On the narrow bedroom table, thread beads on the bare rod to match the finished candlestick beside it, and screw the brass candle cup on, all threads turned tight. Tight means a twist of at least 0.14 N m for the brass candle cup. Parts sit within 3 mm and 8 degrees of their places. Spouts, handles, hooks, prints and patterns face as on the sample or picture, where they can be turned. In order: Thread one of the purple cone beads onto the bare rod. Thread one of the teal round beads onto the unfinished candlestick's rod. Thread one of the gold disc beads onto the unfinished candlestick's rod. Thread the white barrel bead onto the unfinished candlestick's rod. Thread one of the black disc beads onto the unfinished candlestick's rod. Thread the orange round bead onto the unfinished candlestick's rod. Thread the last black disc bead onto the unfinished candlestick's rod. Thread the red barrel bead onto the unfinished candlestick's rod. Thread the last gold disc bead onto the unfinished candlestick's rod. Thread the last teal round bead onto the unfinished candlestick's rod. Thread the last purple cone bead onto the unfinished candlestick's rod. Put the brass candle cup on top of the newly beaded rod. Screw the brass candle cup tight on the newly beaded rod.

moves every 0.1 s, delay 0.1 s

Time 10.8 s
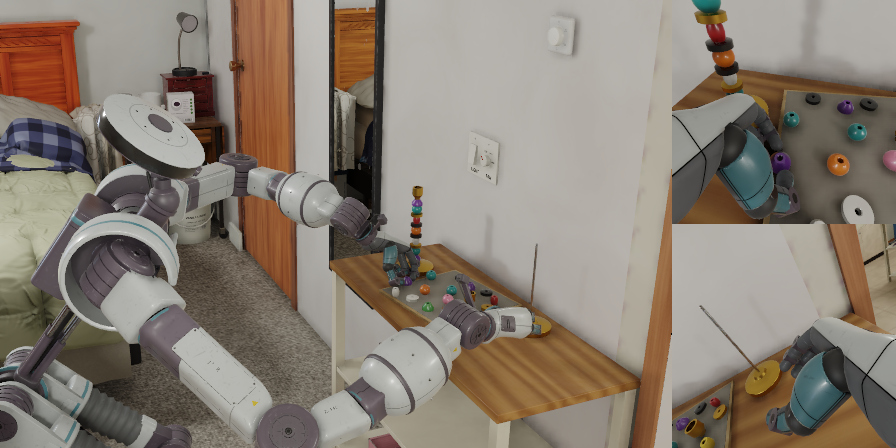C520 R600722694505550587600500495059t522519653i530598655m506598654e480731585 L552740787534586462440489421016t524468633i526417635m508446593e428685860

Lt500498500i501505500
Lt500498500i501505500
Lt500501500i500500499
Lt500499499i500501499m500500497
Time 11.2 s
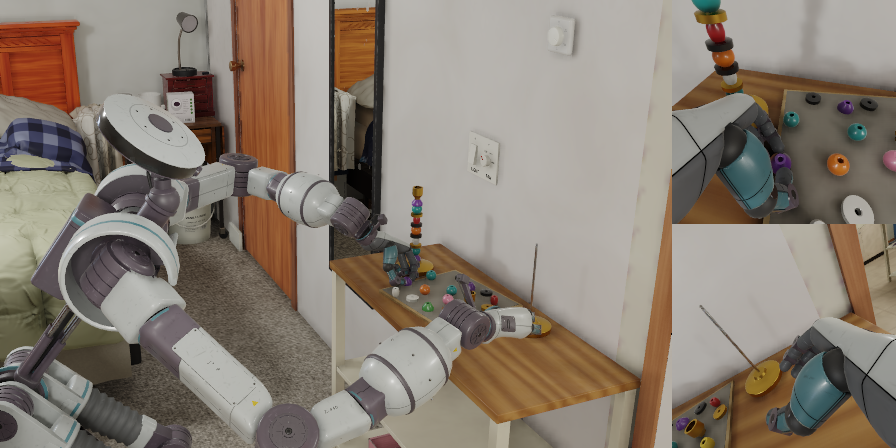C520 R600722694505550587600500495059t522519653i530598655m506598654e480731585 L552740787534586462440489421012t524466634i526421635m508446593e428685860

Lm500501496
Lt500497499i500503500m500500496
Lm500500496
Lm500500496
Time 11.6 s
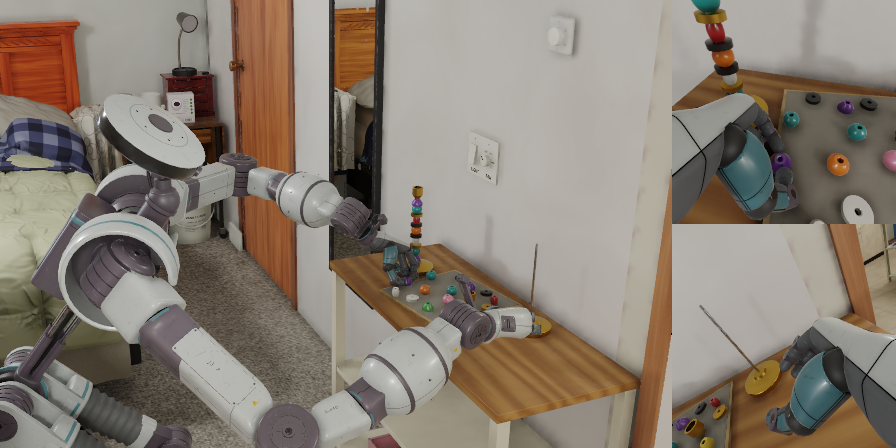C520 R600722694505550587600500495059t522519653i530598655m506598654e480731585 L552740787534586462440489421012t524466633i526421635m509446589e428685860

Lt500497499i500504499m500500496
Lm500500496
Lm500499497
hold
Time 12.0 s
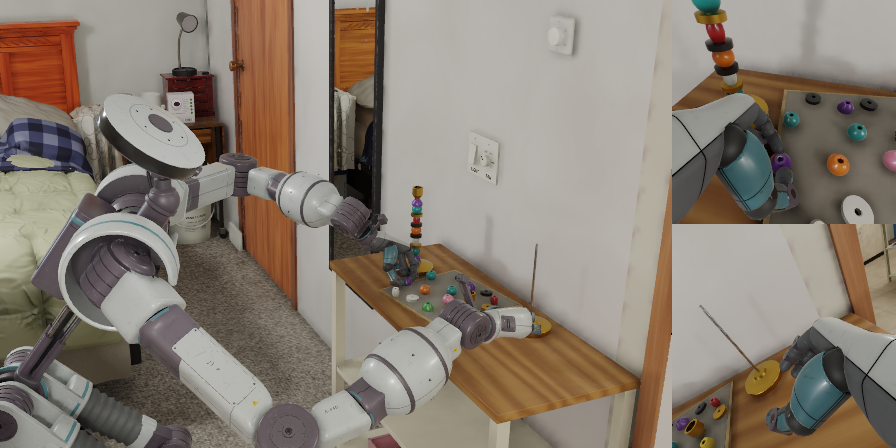C520 R600722694505550587600500495059t522519653i530598655m506598654e480731585 L552740787534586462440489421012t524466633i526421635m509446583e428685860

L500492499
L501478499
L508464494
L517457487
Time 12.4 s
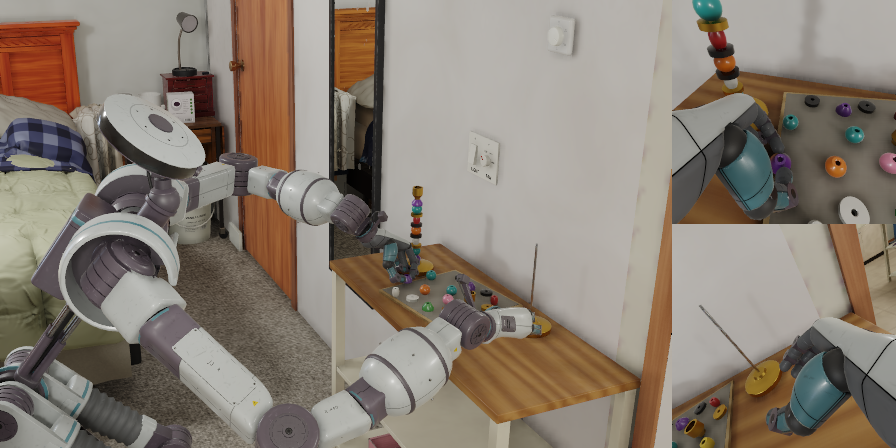C520 R600722694505550587600500495059t522519653i530598655m506598654e480731585 L552735787534586462440489421012t524466633i526421635m509445582e429683860

L527459478500499500500e534487484
L535464472t500498499i500502499
L539469469m500500501
L539471469m500500502
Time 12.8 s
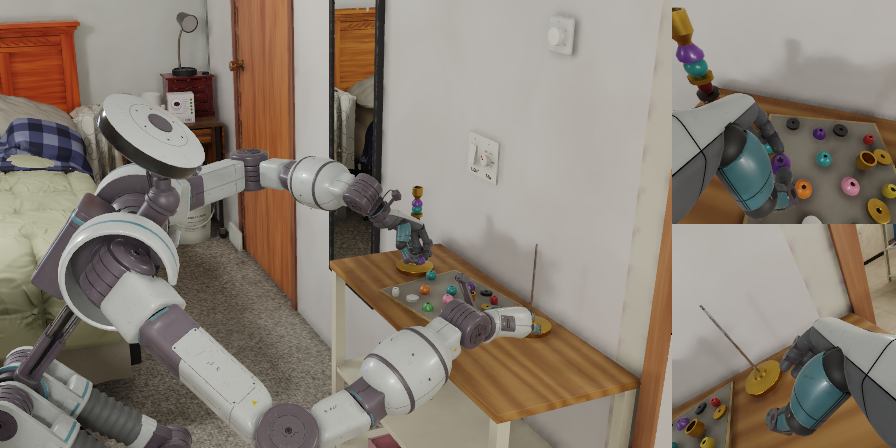C520 R600722694505550587600500495059t522519653i530598655m506598654e480731585 L566717776534586462441489420012t524465633i526421635m509445582e445679851

L538470469500499500500e543487470
L538469469e541484468
L538470469e539485466
L539470469500499499500e537485464
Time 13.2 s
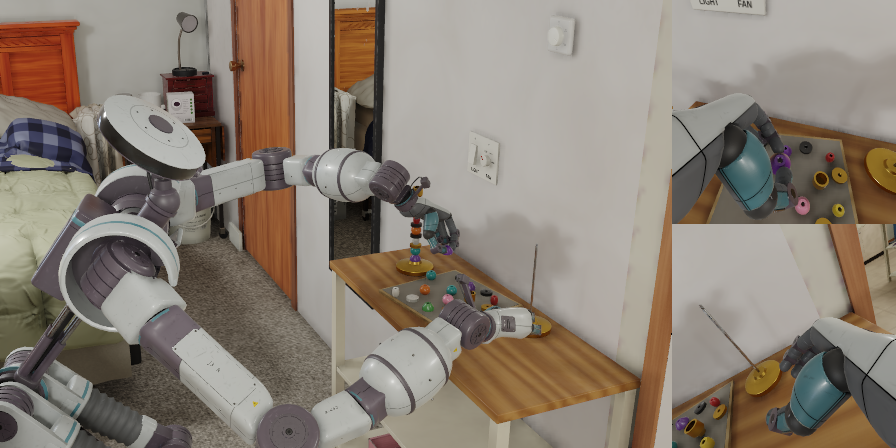C520 R600722694505550587600500495059t522519653i530598655m506598654e480731585 L580706765534586462441488420012t524465633i526421635m509445584e463673838

L538471469t501497499i501503499m500500499
L538470469
L538471469m500500498
L539470469500499499500e531482456
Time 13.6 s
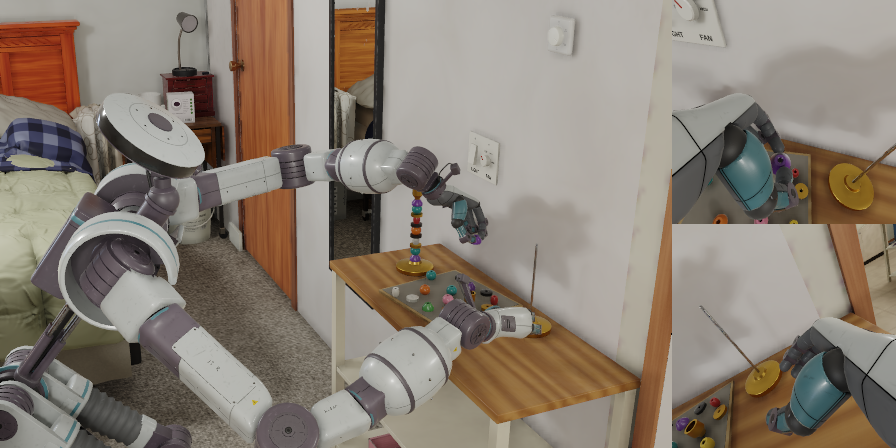C520 R600722694505550587600500495059t522519653i530598655m506598654e480731585 L596694752534586462442488420012t525465634i527421635m509445583e477668822

L539470469e529481454
L539469469e527479451
L536474471500499499500
L532481474
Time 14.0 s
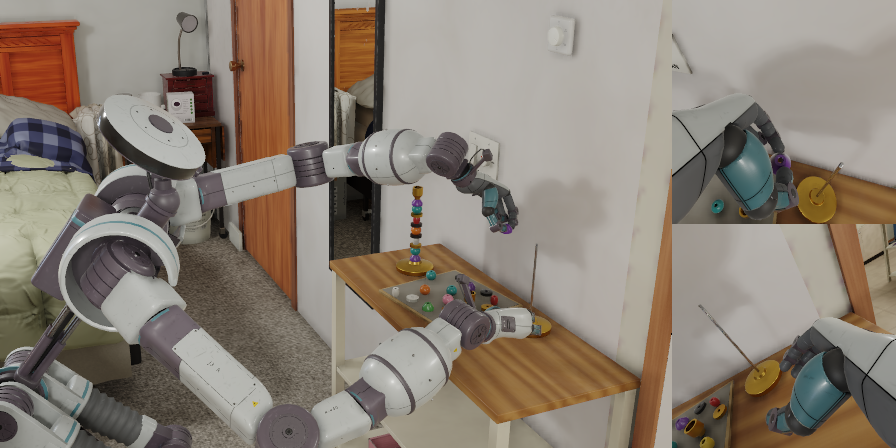C520 R600721694505550587600500495059t522519653i530598655m506598654e480731585 L614680738534586462442488419012t525465634i527421635m509445582e488659802

L523495482
L514507491
L506512498500499499500
L501507501500499499500t500498499i500502499m500500501
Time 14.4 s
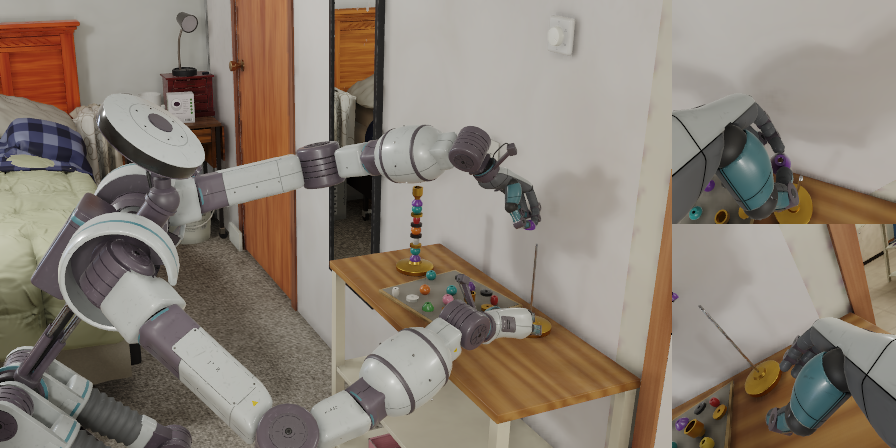C520 R600722693505550587600500495059t522519653i530598655m506598654e480731585 L620680732534586463443488419012t525465634i527421635m509445582e492660793

Lm500500502
hold
Lm500500502
L502502495
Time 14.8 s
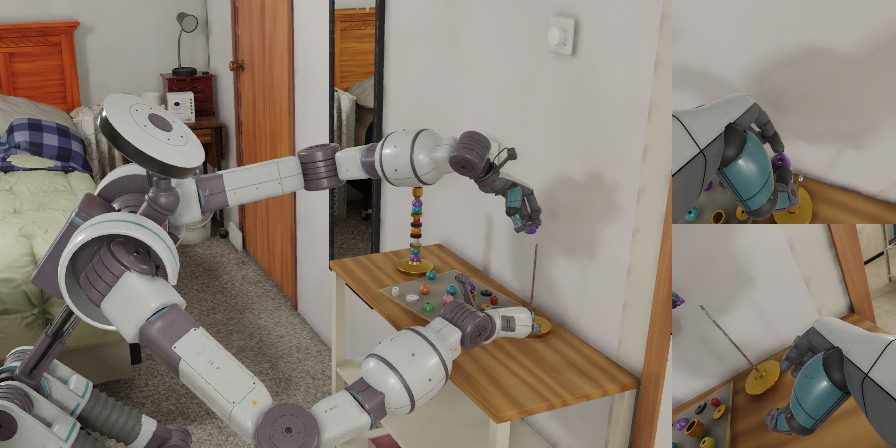C520 R600722694505550587600500495059t522519653i530598655m506598654e480731585 L620681733535586463443488419012t525465634i526421635m509445584e492660794

L505504487
L507506481
L506508482
L504506488
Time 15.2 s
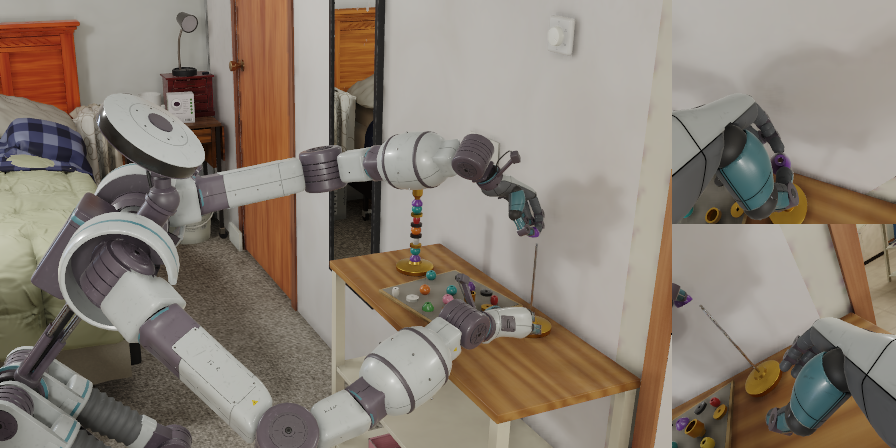C520 R600722694505550587600500495059t522519653i530598655m506598654e480731585 L622683727535586463443488419012t525465634i526421635m508445585e495661788

L502503497
L500500500e500496500
hold
hold
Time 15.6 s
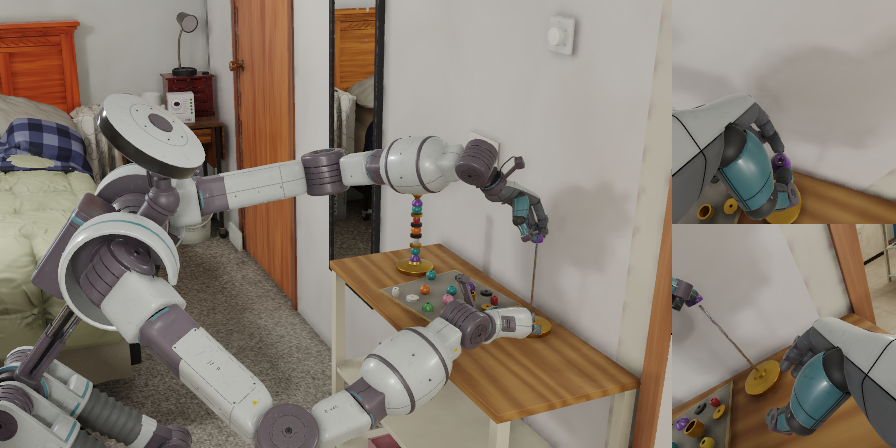C520 R600722694505550587600500495059t522519653i530598655m506598654e480731585 L623684726535586463443488418012t525465634i526421635m508445585e495660787

hold
hold
L501500499
L502500498
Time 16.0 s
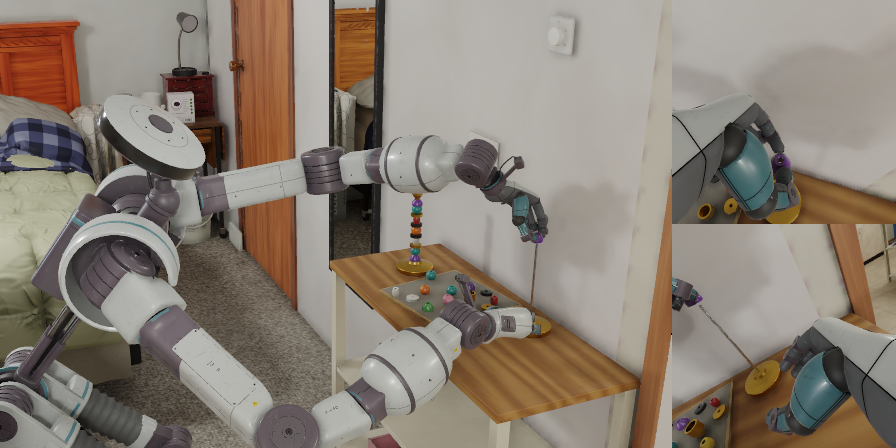C520 R600722694505550587600500495059t522519653i530598655m506598654e480731585 L623684725535586463443488419012t525465634i526421635m508445585e495660787

hold
hold
hold
hold
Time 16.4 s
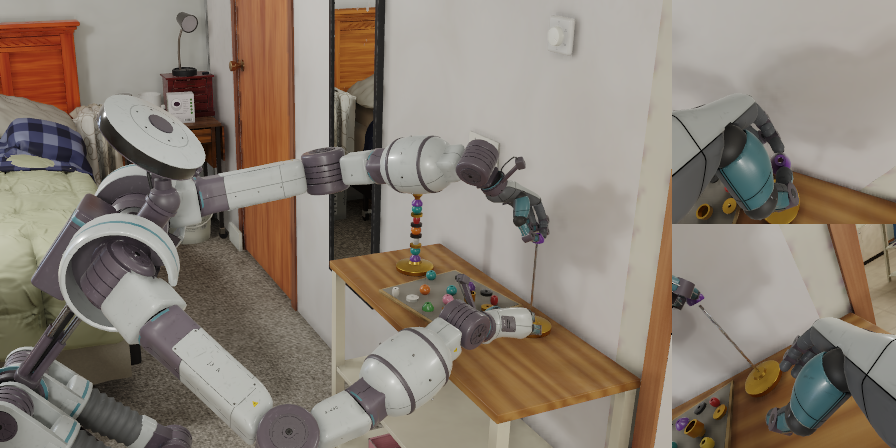C520 R600722694505550587600500495059t522519653i530598655m506598654e480731585 L624684725535586463443488419012t525465634i526421635m508445585e495660786

hold
hold
L500501501
L500502501
L500504501
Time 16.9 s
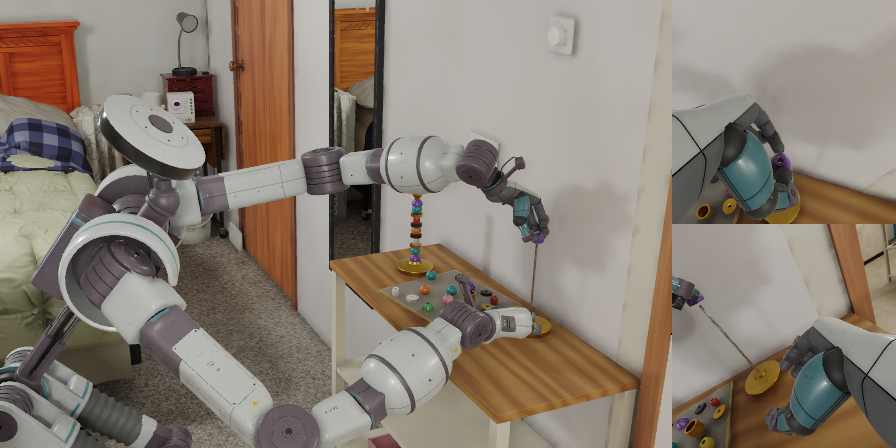C520 R600722694505550587600500495059t522519653i530598655m506598654e480731585 L624685725535586463443488418012t525465634i526421635m508445585e495660786

L500505500
L500506500
L500505500
L500504500
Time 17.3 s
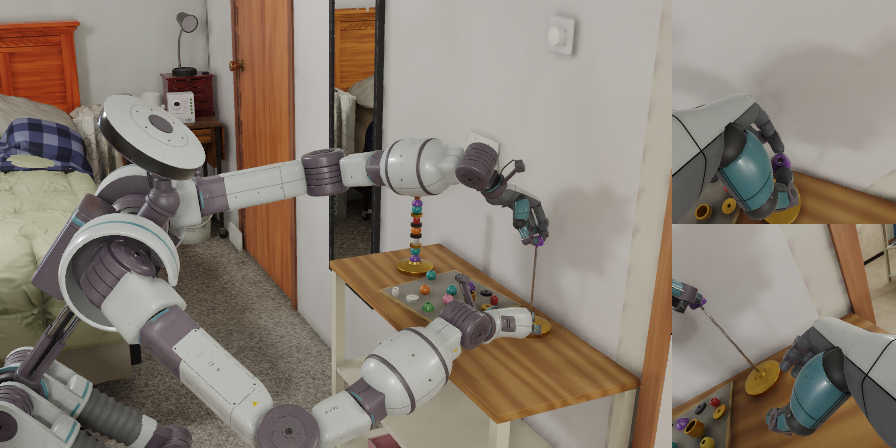C520 R600722694505550587600500495059t522519653i530598655m506598654e480731585 L624686725535586463443488418012t525466634i526421635m508445585e495662787

hold
hold
hold
L500510500
L500521500
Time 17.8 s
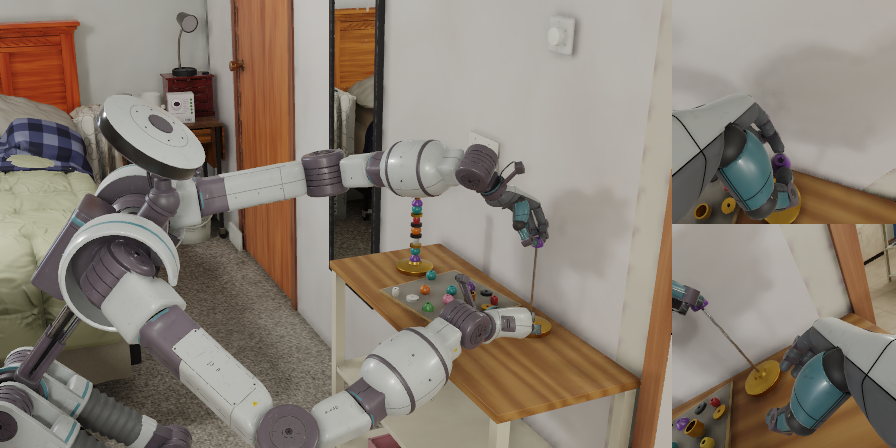C520 R600722694505550587600500495059t522519653i530598655m506598654e480731585 L624687725536586463443488418012t525466634i526421635m508445585e495663787

L500533500
L500536500e499516506
L499540500e499517506
L500538500e499518504
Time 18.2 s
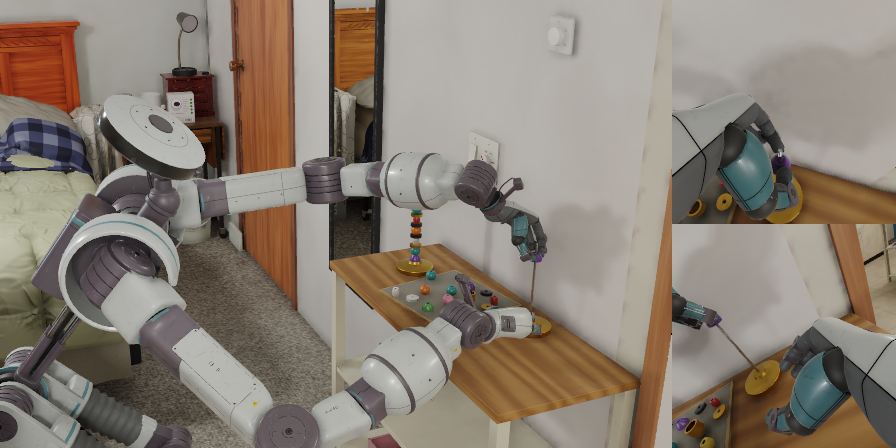C520 R600722694505550587600500495059t522519653i530598655m506598654e480731585 L624700725535586463443488418012t525465634i526421635m508445585e495669789

L500540500e499520503
L500539500e499520503
L499541500e499519503
L500539500
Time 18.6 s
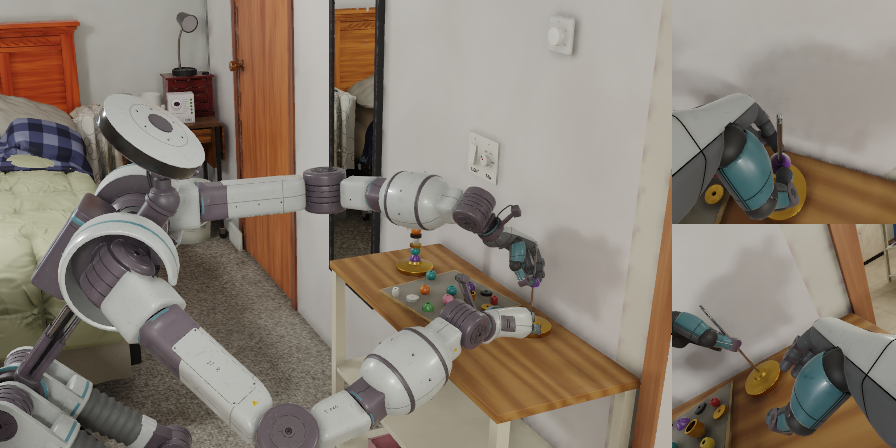C520 R600722694505550587600500495059t522519653i530598655m506598654e480731585 L623717725535586463443488418012t525465633i526421635m508445585e495678790

L499537500
L500532499
L500525499
L500517500t500499499i500501499
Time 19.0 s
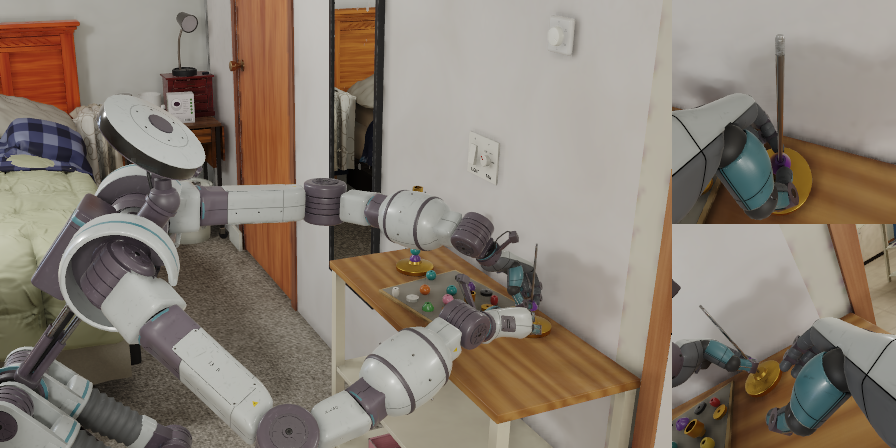C520 R600722694505550587600500495059t522519653i530598655m506598654e480731585 L624731725535586463443488418012t525465633i526421635m508445585e494685790

L499510500i500501500
Lt500501500i500499500
L500501500
Lt500502500i500499500
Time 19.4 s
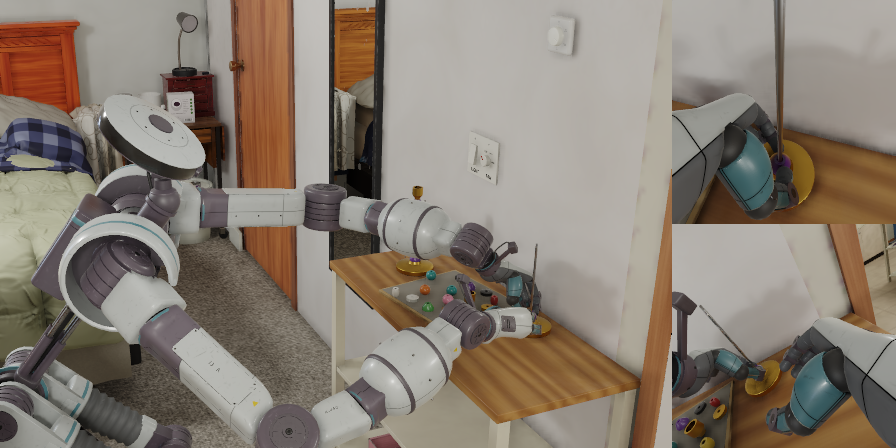C520 R600722694505550587600500495059t522519653i530598655m506598654e480731585 L623735725535586463443488418013t525466633i526420636m508445585e494687790

Lt500502500i500499500
Lt500504500i500497500
Lt500506500i499492500m500500502
Lt500503500m500501505
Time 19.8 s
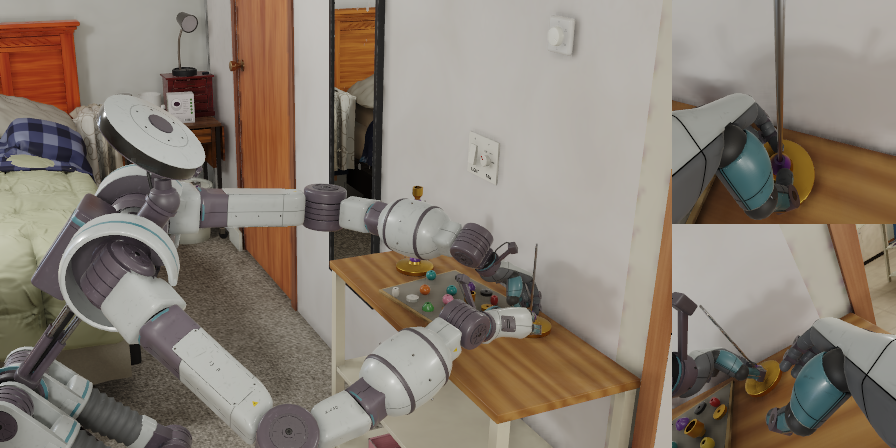C520 R600722694505550587600500495059t522519653i530598655m506598654e480731585 L623735725535586463443488418018t525469633i526418635m508445585e494687790

Li499496500m500501506
L499499500m500500505
L495495504
L489491508e495493515
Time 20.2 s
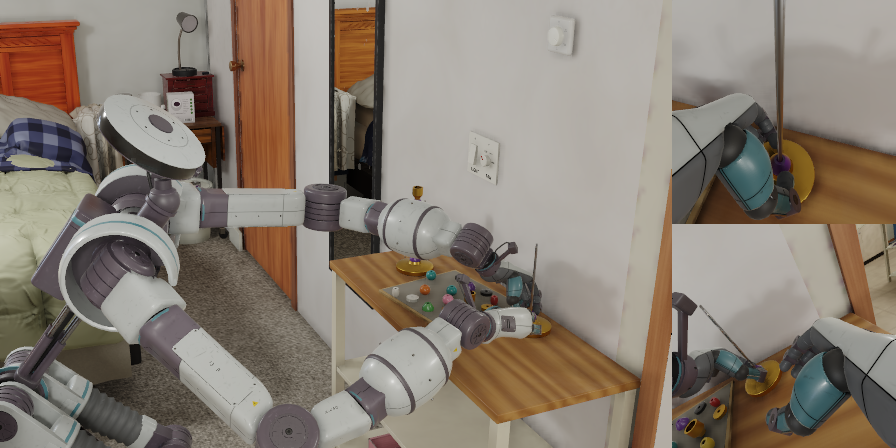C520 R600722694505550587600500495059t522519653i530598655m506598654e480731585 L623735725535586463443488418022t525471633i525412635m508446592e494686791

L484486512m500500501e492490522
L481484514
L483487512
L488491508
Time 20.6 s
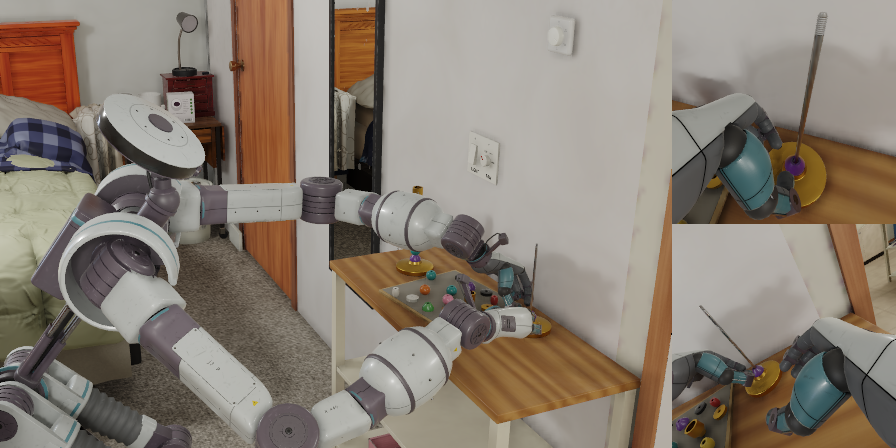C520 R600722694505550587600500495059t522519653i530598655m506598654e480731585 L616729730536586463443489418022t525471633i525412635m508446593e490683800

L494496504
hold
hold
hold
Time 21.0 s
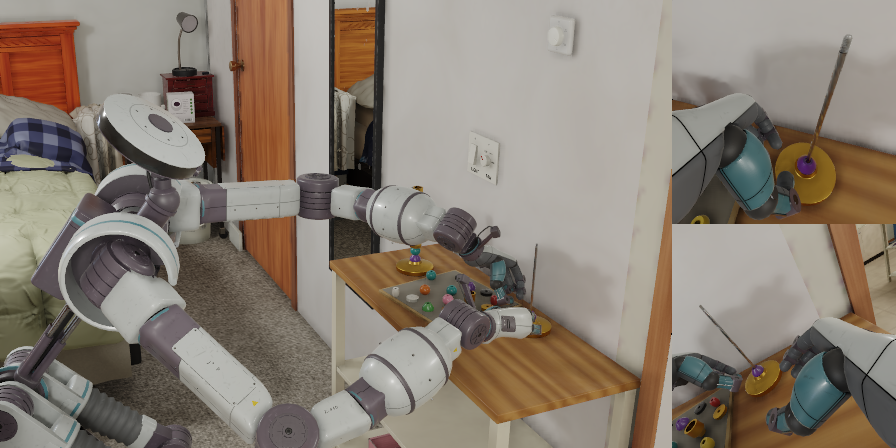C520 R600722694505550587600500495059t522519653i530598655m506598654e480731585 L614728731536586463443488418022t525471633i525412635m508446593e489683802

hold
Lt500503504i499496506
Lt500513515i497483516
Lt501529519i497469517
Lt498533514i498470510
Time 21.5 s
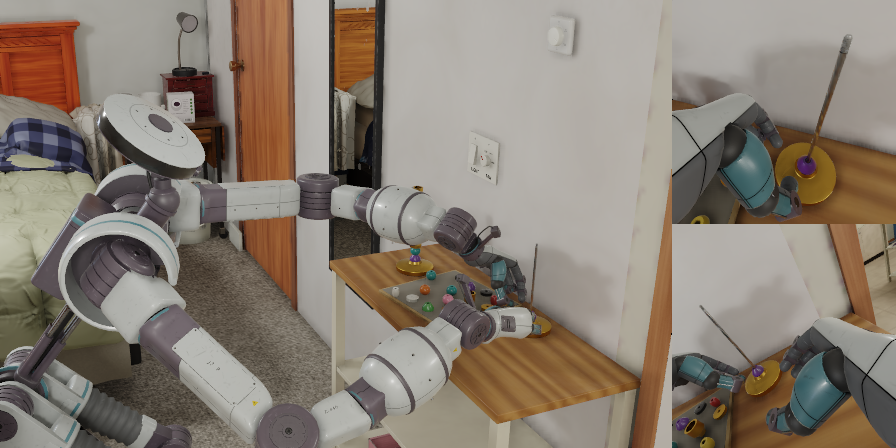C520 R600722694505550587600500495059t522519653i530598655m506598654e480731585 L614728731535586463443488418047t525486649i522392652m508446593e489683802

Lt497526504i500479501
Lt497513499
Lt498506498
hold
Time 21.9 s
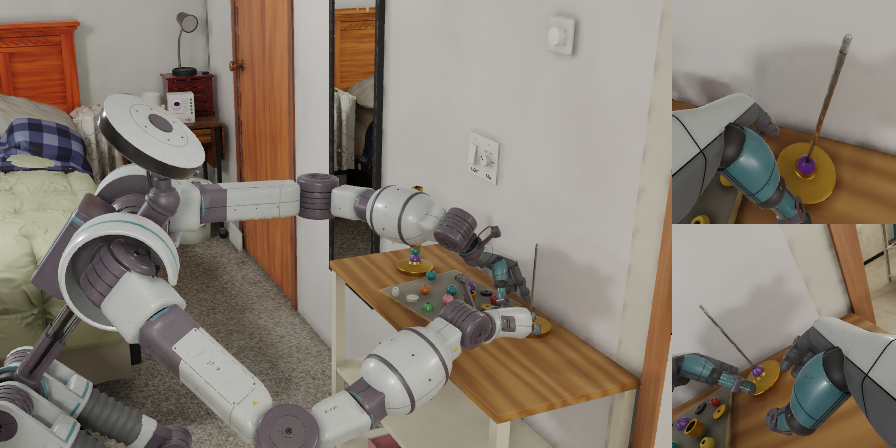C520 R600722694505550587600500495059t522519653i530598655m506598654e480731585 L614728731535586463443488418083t522512652i522371653m508446593e489683802

L499499502t500496501i500502501
L491499510t500492501i500505501
L480498521501501499500t500489501i500508501e486498528
L470497533502501498500t500489500i500509500e477496542
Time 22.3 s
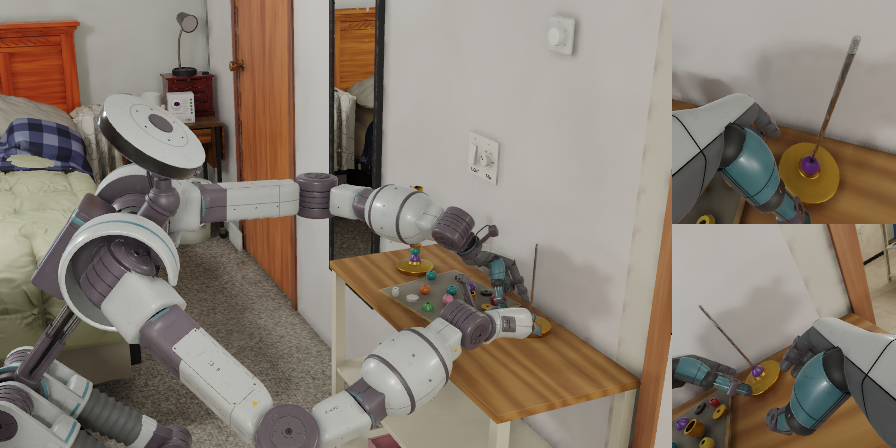C520 R600722693505550587600500495059t522519653i530598655m506598654e480731585 L610728735536586464443489419073t522505653i522377654m508446593e487683807

L463496540502501498500t500489500i500509500e471497548
L460496542502501499500t500489500i500509500e467497549
L460497542503501499500t500489500i500510500e464499547
L460497542503501499500t500489500i500511500e463498544
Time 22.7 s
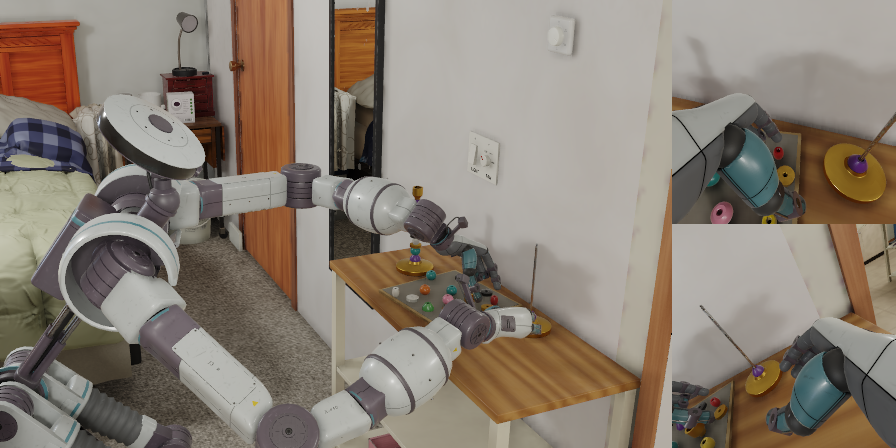C520 R600722694505550587600500495059t522519653i530598655m506598654e480731585 L595726752538586466442494419053t522491653i522390654m508446593e473682827

L460497543502501499500t500489500i500511500e460497543
L460497543502502499500t500490500i500511500e458497541
L462497541502502499500t500491500i500510500e458497537
L469497533502501500500t500492500i500510500
